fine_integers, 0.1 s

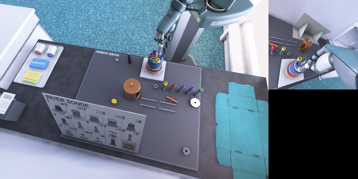R 225 -377 246, 0 0 -100, 37 -93 0, 0, tips 15 39 124, 24 52 126, 7 55 125. Base. Camera 621 -610 732, -35 7 -93, 25 97 -2
22521,-37720,24646,30856,5889,-10,0,1524,3870,12437,2441,5213,12570,680,5450,12508,0,0,0

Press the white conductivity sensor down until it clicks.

22524,-37721,24029,30854,5909,17,0,1521,4155,12435,2380,5022,12557,629,5195,12503,-1,0,4
